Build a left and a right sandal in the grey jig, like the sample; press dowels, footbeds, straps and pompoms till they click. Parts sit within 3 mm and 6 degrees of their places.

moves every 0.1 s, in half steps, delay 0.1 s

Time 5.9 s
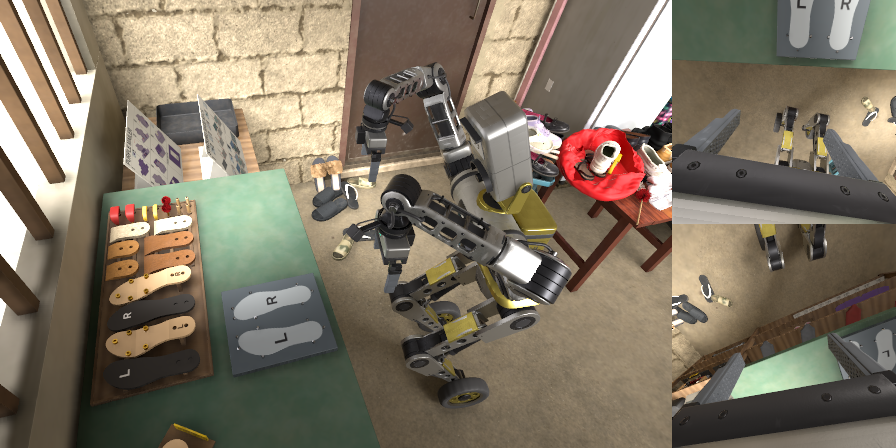C546 R535678478500600500512500401110e577639534 L539679389500600500488500599110e603644362

hold
R500496500 L500496500
R500486500e500486500 L500486500e500486500
R500474500e500472500 L500474500e500472500
R500462500e500462500 L500462500e500462500
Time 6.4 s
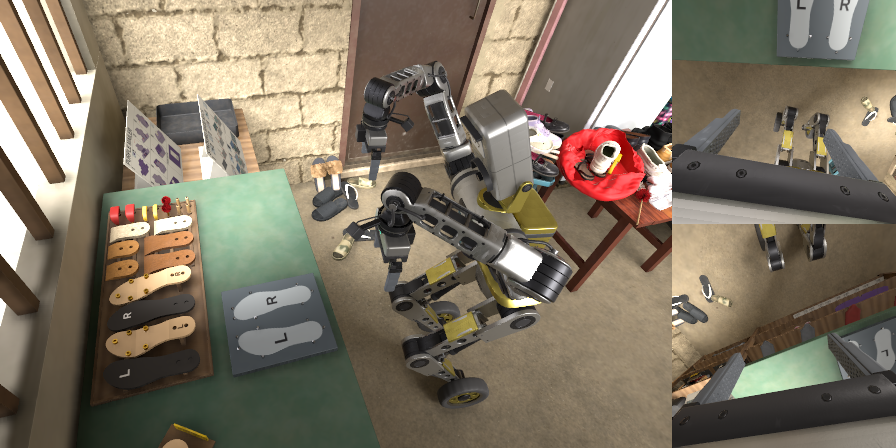C546 R535676478500600500512500401110e577638533 L539676389500600500488500599110e603643362

R500454500e501458498 L500454500e499458502
R500450500e499458497 L500450500e499456502
R500454500e499458497 L500452500e499458502
R500458500e500460500 L500458500e500460500
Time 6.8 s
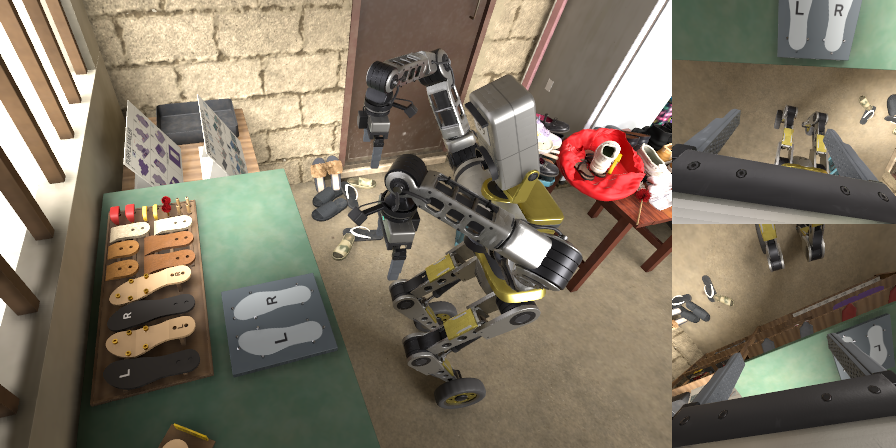C546 R535665478500600500512500401110e577629533 L539666389500600500488500599110e602633362

R500460500e500460500 L500462500e500460500
R500462500e500460500 L500462500e500460500
R500462500e500460500 L500460500e500460500
R500462500e500460500 L500462500e500460500
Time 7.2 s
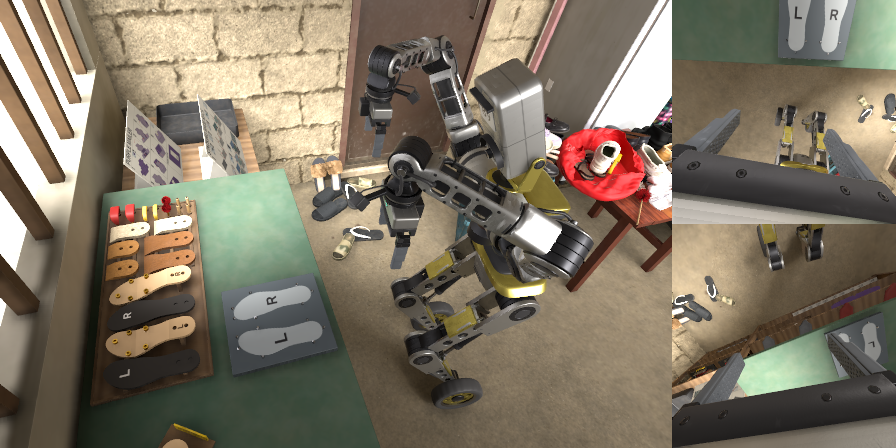C546 R535656478500600500512500401110e577620533 L539657389500600500488500599110e602624362

R500460500e500460500 L500462500e500460500
R500460500e500460500 L500460500e500460500
R500462500e499460502 L500460500e500460500
R500462500e499460502 L500462500e501460498
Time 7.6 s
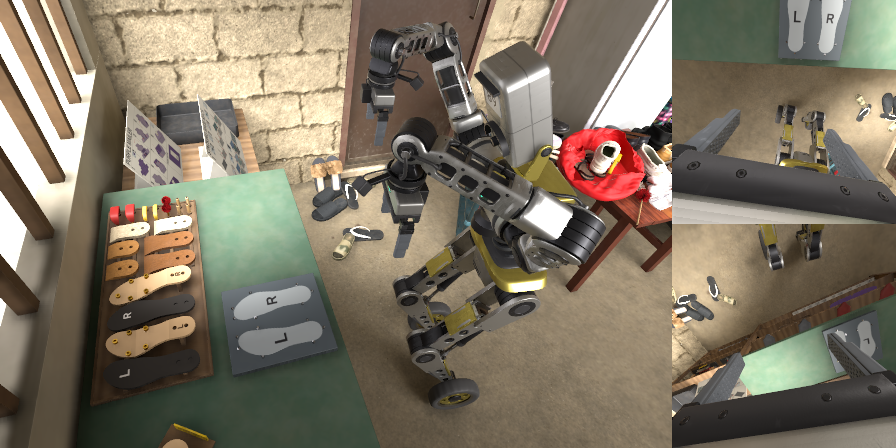C546 R535647478500600500512500401110e577611533 L539648389500600500488500599110e602615362

R500468500e499460502 L500468500e502462496
R500478500e500468504 L500480500e500470496
L500492500
hold
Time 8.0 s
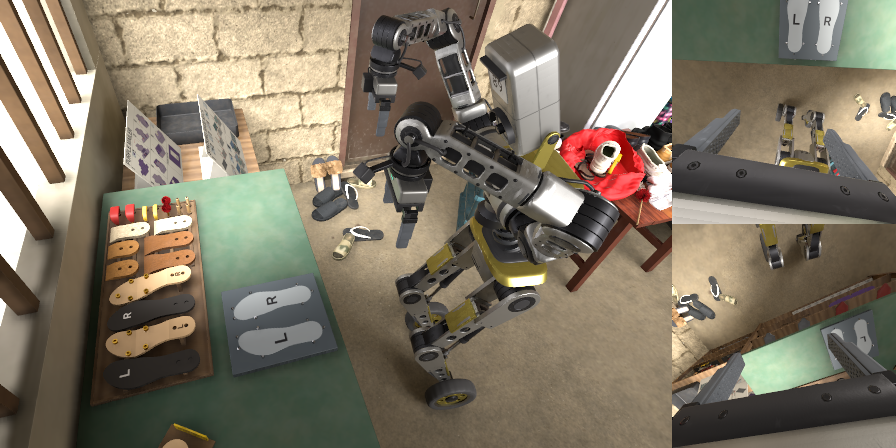C546 R535641478500600500512500401110e577603533 L539642389500600500488500599110e603607362

hold
hold
hold
hold
B500500493
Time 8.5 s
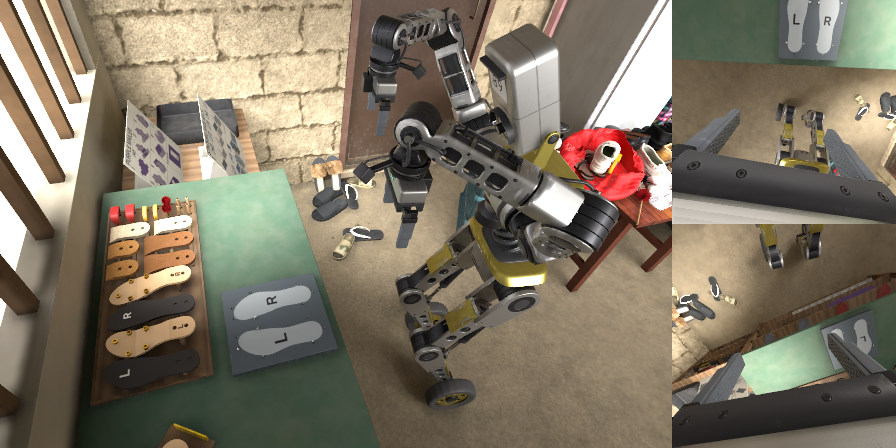C546 R535641478500600500512500401110e577603534 L539642389500600500488500599110e603607362

B500500482
B500500469
R501500503 L498500504 B500500457
R501500503 B500500447
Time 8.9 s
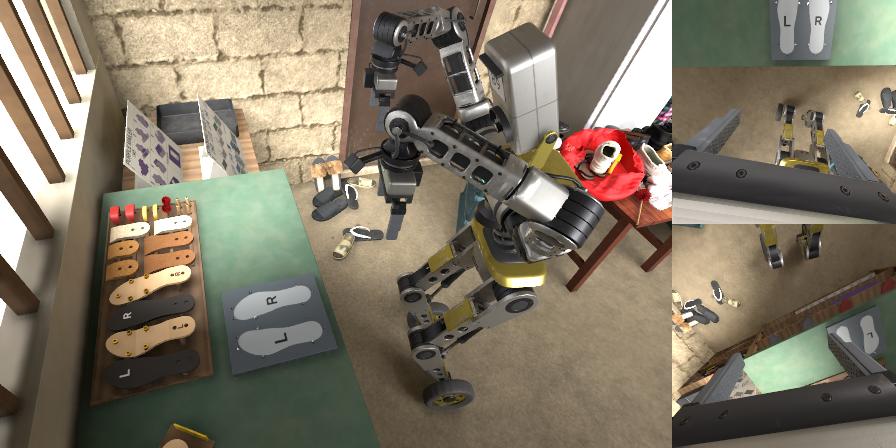C546 R536641484500600500505500400110e581603536 L534642396500600500495500600110e598607363

B500500439
B500500432
B500500428
B500500426
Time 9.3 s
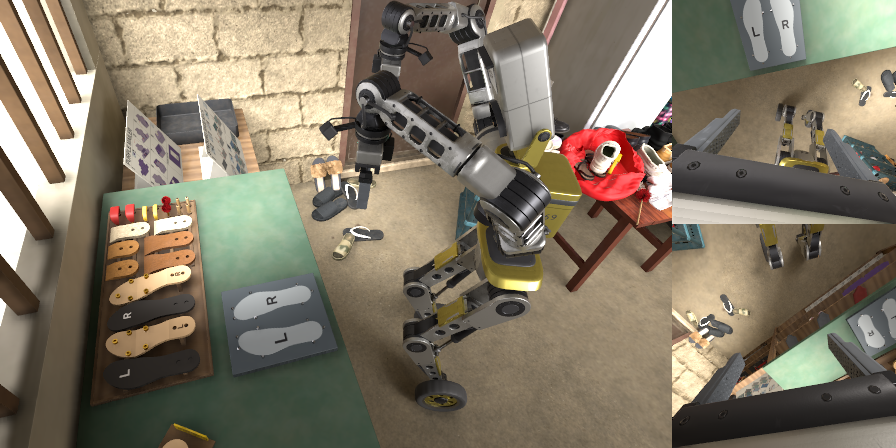C546 R543641503500600500486500401110e597603545 L524642417500600500514500599110e580607372

B500500427
B500500430
L500498500 B500500435
B500500442
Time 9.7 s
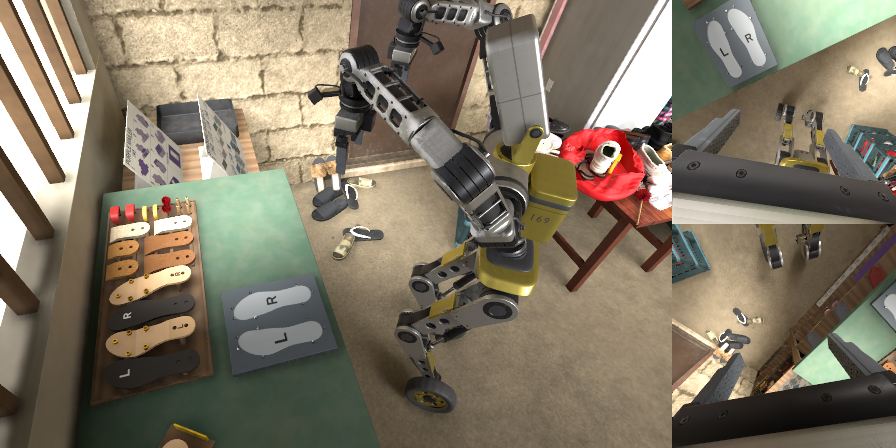C546 R555641522500600500464500407110e617603551 L517642443500600500536500593110e562607386

B500500451
B500500461
B500500473
L499500497 B500500486
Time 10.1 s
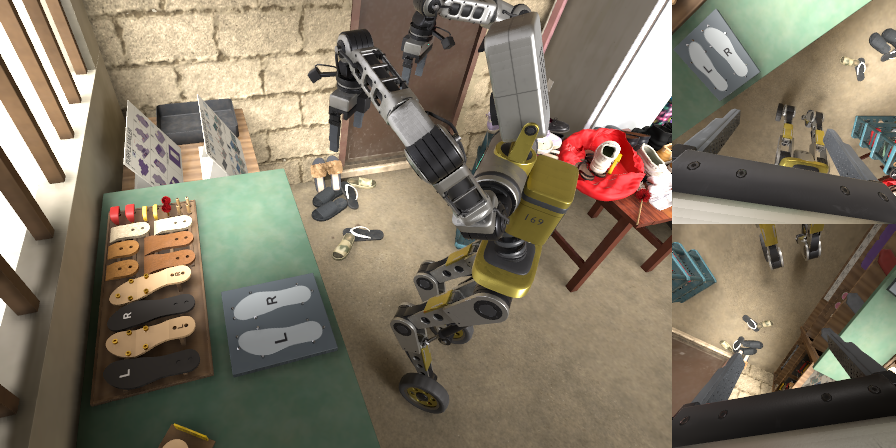C546 R565641533500600500451500413110e631603553 L516642459500600500549500587110e552607399

R498500499 L500500496 B503500496
B510500501
B521500501
B532500500
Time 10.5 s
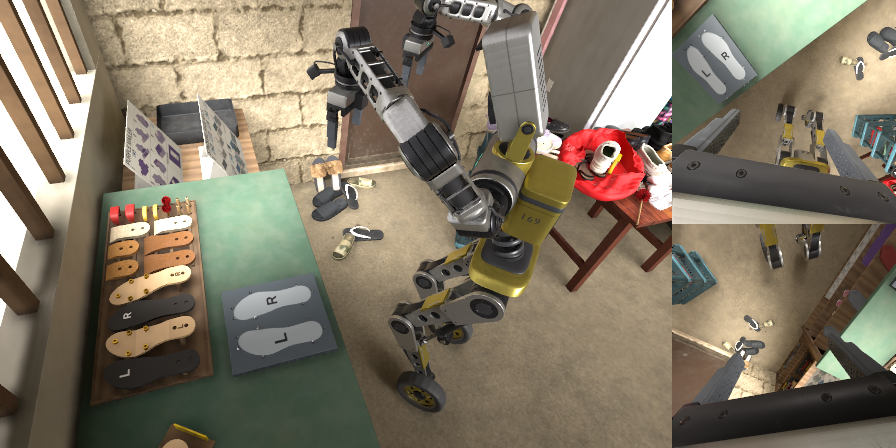C546 R564641535500600500450500413110e632603554 L514642462500600500550500587110e549607401

B542500500
B551500501
B557500501
R497500501 B561500500
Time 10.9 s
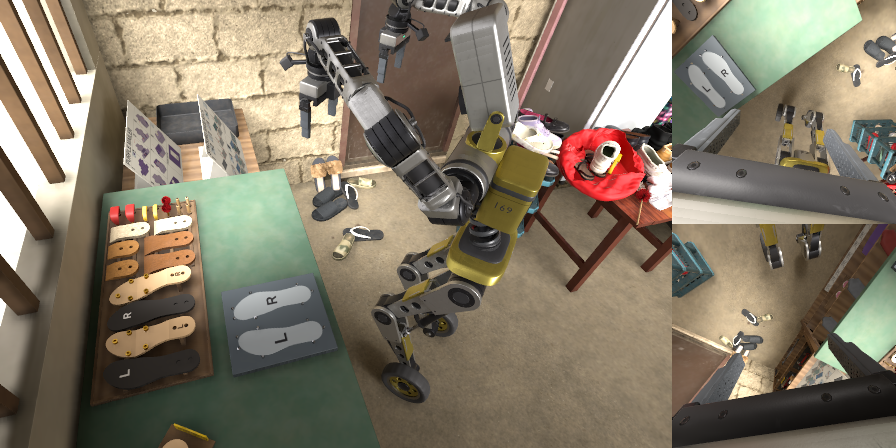C546 R546641545500600500450500413110e616603562 L496642471500600500550500587110e533607410

B564500500
B565500500
B563500501
B560500501
